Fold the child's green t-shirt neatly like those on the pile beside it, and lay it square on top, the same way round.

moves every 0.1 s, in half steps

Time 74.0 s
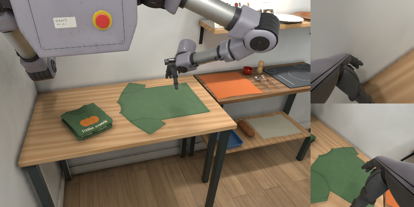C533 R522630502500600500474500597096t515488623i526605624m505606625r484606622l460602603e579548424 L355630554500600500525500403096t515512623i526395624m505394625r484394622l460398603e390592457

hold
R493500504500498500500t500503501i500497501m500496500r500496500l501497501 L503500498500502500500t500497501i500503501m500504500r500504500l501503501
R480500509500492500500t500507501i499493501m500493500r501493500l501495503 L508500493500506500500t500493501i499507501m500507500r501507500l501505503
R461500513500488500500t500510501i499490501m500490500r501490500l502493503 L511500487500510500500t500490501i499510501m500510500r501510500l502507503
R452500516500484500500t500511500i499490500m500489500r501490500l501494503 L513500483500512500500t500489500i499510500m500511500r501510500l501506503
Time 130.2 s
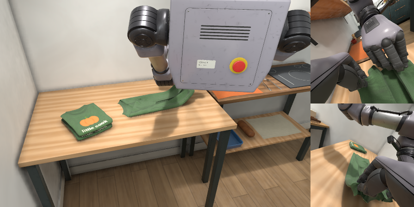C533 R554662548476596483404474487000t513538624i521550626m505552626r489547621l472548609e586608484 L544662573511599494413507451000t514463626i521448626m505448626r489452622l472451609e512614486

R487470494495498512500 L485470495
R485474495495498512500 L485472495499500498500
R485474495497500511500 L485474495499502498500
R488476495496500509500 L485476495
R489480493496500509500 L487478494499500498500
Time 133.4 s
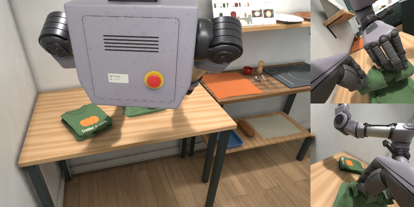C533 R490651523463590478409459488000t513538624i521550626m505552626r489547621l472548609e528610461 L480651548514599493413509451000t514463626i521448626m505448626r489452622l472451609e450617463

L498500501
hold
hold
hold
hold
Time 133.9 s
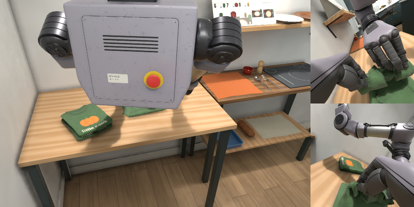C533 R490651523462590478409459488000t513538624i521550626m505552626r489547621l472548609e528610461 L480652548514599493413509451000t514463626i521448626m505448626r489452622l472451609e450616463

R503500501 L503500501 B500501500
R506500503 L506500503 B499503500
R509500504 L511500503 B498504500
R512500505 L512500505 B497506500
R515500503 L516500504 B497507500
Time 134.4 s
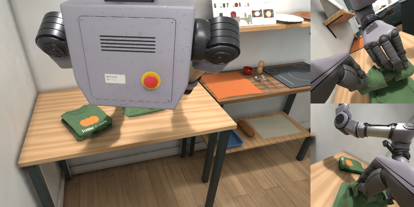C533 R490652523463590478409459488000t513538624i521550626m505552626r489547621l472548609e527609461 L480652548514599492413509451000t514463626i521448626m505448626r489452622l472451609e450616463

R517500506 L517498506 B496509500
R520500507 L520498507 B495510500
R523500508 L523500508 B495511500
R526500508 L526502508 B495512500
R527500510 L527500510 B494513501
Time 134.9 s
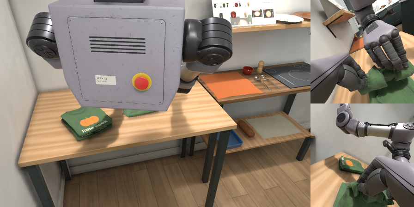C533 R490651523463590478409459488000t513538624i521550626m505552626r489547621l472548609e526608461 L480652548514599492413509451000t514463626i521448626m505448626r489452622l472451609e448613463

R529500511 L529498511 B494514501
R530500508 L530500508 B493515500
R531500510 L531500510 B493516500
R532498511 L532498511 B493516500
R529500511 L529500511 B493516500
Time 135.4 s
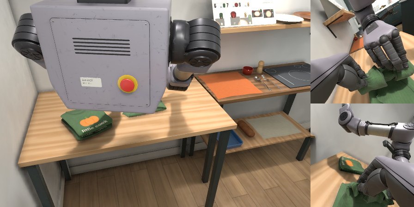C533 R489651523462590478410459488000t513538624i521550626m505552626r489547621l472548609e523606461 L479652548514599492413508451000t514463626i521448626m505448626r489452622l472451609e444610463

R534500510 L532500511 B493516500
R534500510 L536500509 B493516501
R531500510 L531500510 B493515501
R532500511 L531498510 B493515500
R531500510 L531500510 B494515500
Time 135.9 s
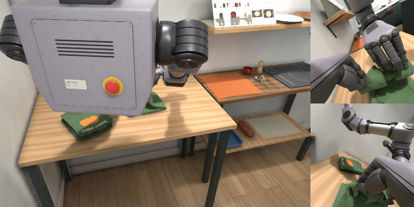C533 R489651522462590477410459488000t513538624i521550625m505552626r489547621l472548609e520602462 L479651548514599492413509451000t514463626i521448626m505448626r489452622l472451609e440605463

R528500509 L528500509 B494514500
R527500510 L525498511 B494513500
R524500509 L526500508 B494512500
R525500507 L525500507 B495511500
R521500509 L520500507 B496510501
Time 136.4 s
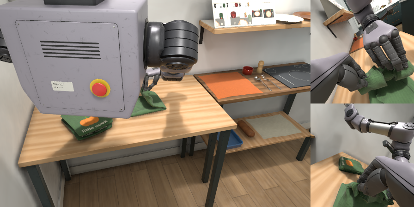C533 R489651522462590478410459488000t513538624i521550625m505552626r489547621l472548609e518596464 L479652548514599492413509451000t514463626i521448626m505448626r489452622l472451609e436600463

R518500508 L518498508 B496509501
R513498506 L515500505 B497508500
R513500502 L511500503 B497506500
R511500503 L508500502 B498504500
R506500503 L506500503 B499503500
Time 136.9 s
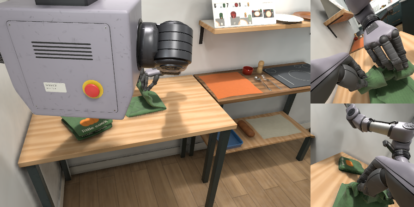C533 R489651522463590477410459488000t513538624i521550625m505552626r489547621l472548609e516591466 L478651548514599493414509450000t514463626i521448626m505448626r489452622l472451609e433597464

hold
hold
hold
hold
hold
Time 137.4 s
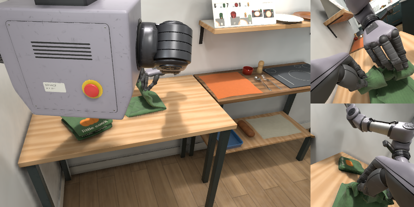C533 R489651523463590478409459488000t513538624i521550625m505552626r489547621l472548609e516589467 L479652548514599493414509451000t514463626i521448626m505448626r489452622l472451609e433597464

R495502499501500497500 L495504499502500499500
R491506496501500495500 L491508496502500496500
R489510493502500492500 L487512494503500494500
R487512494502500492500 L487512494503500494500
R485514495503500489500 L484514493505500493500
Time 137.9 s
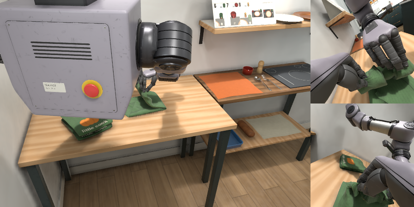C533 R487653522468592479407465487000t513538624i521550625m505552626r489547621l472548609e513596463 L476654547518598495414513451000t514463626i521448626m505448626r489452622l472451609e431601462

R483516494504502486500 L483516491507500492500
R482518492504502486500 L481522490507500492500
R479520491504500486500 L482524492506500490500
R480520493504500484500 L481524495506500490500
R480522493504500484500 L482524492507500489500
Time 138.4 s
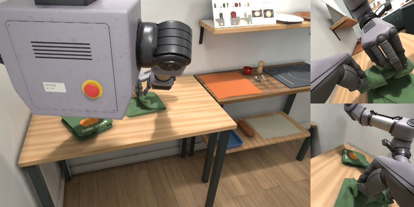C533 R482659520481597483403478487000t513538624i521550625m505552626r489547621l472548609e506603458 L472659545526596501416524452000t514463625i521448626m505447626r489452622l472451609e427608457

R481526490505500485500 L482526492508500491500
R483526491505500485500 L483528491507500492500
R482528492505500485500 L484528493507500492500
R483526494504500486500 L483528494507498492500
R484528493502500487500 L485528495505498493500
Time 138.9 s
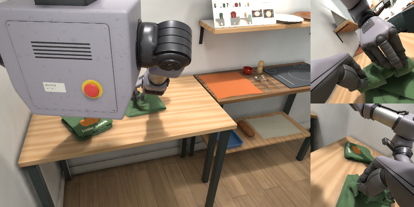C533 R478666518493599486401491486000t513538624i521550625m505552626r489547621l472548609e499607454 L468667544534594507418533453000t514462625i521448626m505447626r489452622l472451609e422613453

R485528495505500488500 L488526495505500493500
R488526495505500488500 L489526497505500493500
R487526494504500491500 L488526495505500493500
R488524495502500492500 L492524493503500494500
R491522496502500492500 L494520497503500494500t506464483
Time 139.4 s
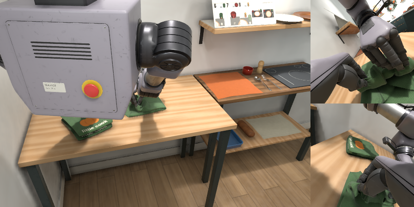C533 R476672517501599489401499486000t513538624i521550625m505552626r489547621l472548609e494608452 L466672543539591510420539454000t514462625i521448626m505447626r489452622l472451609e417615453

R493516500502500492500 L495516499504500495500
R494514497503500494500 L495512499
R497508499
L500504500
hold
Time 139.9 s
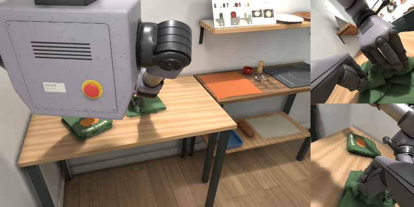C533 R474675517505599490401504486000t513538624i521550625m505552626r489547621l472548609e492608451 L465675542541590512421542455000t514462625i521448626m505447626r489452622l472451609e416615453

hold
hold
R498504497 L496502498
R495506496499500503500 L495504499498500501500
R493506495 L492506498498500504500
R494506497499500505500 L492506498497500506500
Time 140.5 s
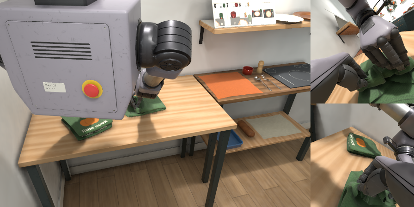C533 R474676516504599490401502486000t513538624i521550625m505552626r489547621l472548609e492608451 L464676542540591511421541455000t514462625i521448626m505447626r489452622l472451609e416615453

R492506498 L494508497
R494506497499502503500 L494506497498500504500
hold
hold
R500502500
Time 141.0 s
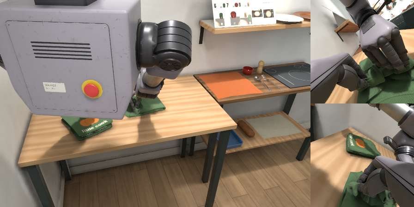C533 R472677516501599490401500487000t512538624i521550625m505552626r489547621l472548609e492608451 L462677542537592509419537454000t514462625i521448626m505447626r489452622l472451609e416615453

hold
hold
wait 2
R501500497 L499500498
hold
hold
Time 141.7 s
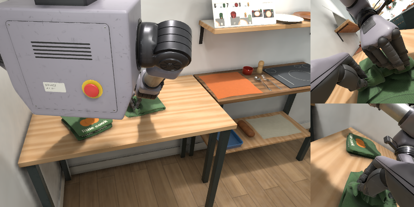C533 R472677515501599490401500487000t512538624i521550625m505552626r489547621l472548609e492609450 L462677541537592509419537454000t514462625i521448626m505447626r489452622l472451609e416616452

hold
hold
R497500499499500503500t506527488i499484493m500492496r500503501l500502501 L500500500498500504500t505468486i499517493m500507496r500498500l500498500
Rt504509496i500502500m500505498r499508500l498512502 L499500498495500507500t503488494i500502498m500495498r499493500l498489501
R497500499500500504500t502487501i502517501m500516500r498527502l496521501 L499500498494500510500t502511499i501485500m500487499r498474502l495475501
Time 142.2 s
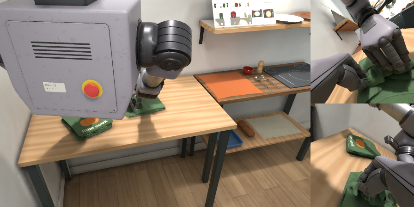C533 R472677515500599489401499487000t513539623i521553626m505555626r489552622l470555611e493609450 L462677541534594507418534453001t514461624i521445627m505443625r489447622l470445610e416615453

R495500499500500504500t502479501i502522500m500520499r497528501l496521500 L497500499492500514500t501521499i502479499m500483499r498475500l495475500
R494502497499500505500t502476501i502521499m500517500r498519500 L495500499491500517500t501524500i502479499m500485500r498480500
R494502497499500505500t501487500m500510500l499506499 L495500499489500518500t500514500i501487499m500488500r499493498l499494499
R494500497500500507500t500496500r500501499l499505499 L495500499489500520500t500504500i500496499m500494500
R493502495500500507500t499501500i500501500 L496500498489500520500
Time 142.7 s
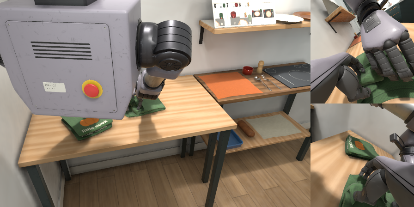C533 R470677514495599489401493487043t515517624i523576625m505575626r487576622l466574610e493609450 L460677540520598499414517451043t515483624i523424625m505424625r487424622l466424610e420613454

R494500497498500508500 L496500498489500520500i500501500
R492500498498500508500t500501500 L495500499490500519500
R493500500500500507500 L496498500491500517500
R495502499 L496500498490500515500
R496502498500500504500 L497500499492500514500
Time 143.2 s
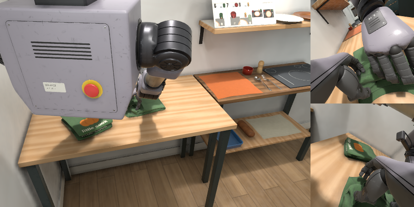C533 R468677514490599488402488487042t515518624i523575625m505575626r487576622l466576609e494609450 L458677540505599490413499450043t515482624i523425625m505424625r487424622l466424610e424609458

R496500498 L497500499494500510500
R497500499499500503500 L497500499497500506500
hold
hold
hold
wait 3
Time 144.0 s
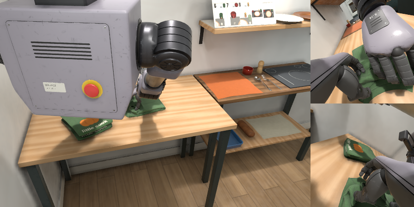C533 R468677514488598488402486487042t515518625i523575625m505575626r487576622l466576609e494609450 L458677539501599488413495450043t515482624i523425625m505424625r487424622l466424610e425607459

R496500498499500503500 L497502499
R494500497 L494502497
R488502495499500505500 L488500495
R485500495499500505500 L484500496499500503500
R483500494499500505500 L481500495
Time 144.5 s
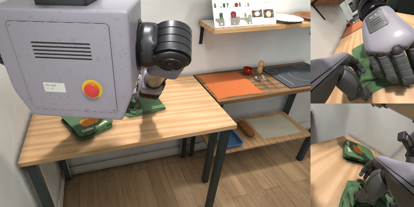C533 R465677513484598487402483487042t515518625i523575625m505575626r487576622l466576609e494609450 L455677539500599488413494450043t515482624i523425625m505424625r487424622l466424610e424608458

R480500493500500507500 L480500493499500503500
R480500493498500508500 L479502491
R479500491498500508500 L479502491498500504500
R480500493498500508500 L480500493
R480500493498498508500 L480500493
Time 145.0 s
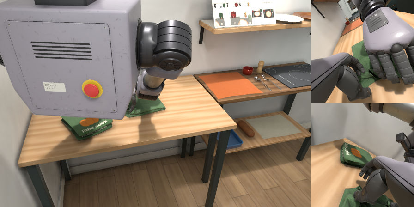C533 R460677511478597486404476487042t515518625i523575625m505575626r487576622l466576609e493610450 L451677537498599487414491450043t515482624i523425625m505424625r487424622l466424610e422611456

R483500494498498508500 L482502492498500501500
R485500495499500505500 L484500496
R488500495499500505500 L486500496499500503500
R491502496 L489500497
R495500499499500503500 L496500498498500501500
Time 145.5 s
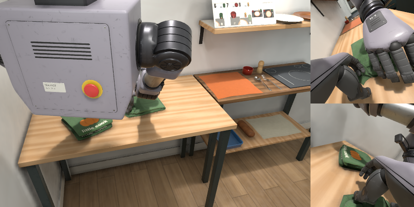C533 R456678509473595484405471487042t515518625i523575625m505575626r487576622l466576609e493609450 L446678535496599486414490451043t515482624i523425625m505424625r487424622l466424610e421613454

hold
L500500500
hold
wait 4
R500492500 L497492499
R499484498 L495484499502500499500
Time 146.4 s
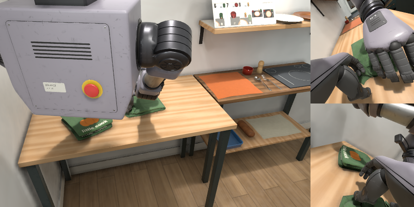C533 R456677509473595484405471487042t515518625i523575625m505575626r487576622l466576609e493609450 L446677535496599486414490451043t515482624i523425625m505424625r487424622l466424610e420613454

R497478499 L495478499501500497500
R497476499 L496474498502500496500
R498474501 L497472499502500496500
R500472500 L502474499502500496500
R508472502501500497500 L509474504501500495500
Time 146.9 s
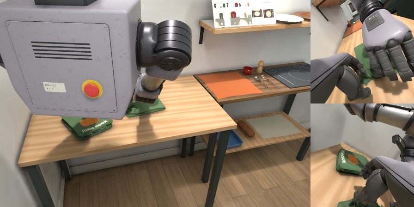C533 R456670509473595484405471487042t515518625i523575625m505575626r487576622l466576609e491611447 L446670535499599488413494450043t515482624i523425625m505424625r487424622l466424610e420615452

R519474505500500496500 L520472507503500494500
R531476510501500495500 L532474511503500494500
R540478514501500495500 L539478512503500494500
R543486514501500495500 L542484513503500494500
R540494514499500494500 L542492513
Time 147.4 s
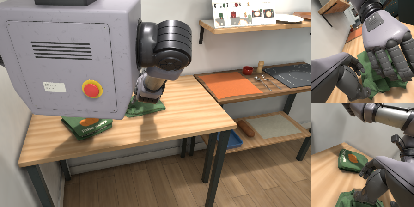C533 R465665512478596485404476487042t515518625i523575625m505575626r487576622l466576609e494612447 L455664538505599491413500450043t515482624i523425625m505424625r487424622l466424610e423613453

R537498511499500494500 L539498512502500496500
R535500512501500495500 L537500511502500496500
R534502510501500495500 L535502508502500496500
R531502510500500496500 L533502509502500496500
R528502509500500496500 L528504509502500496500
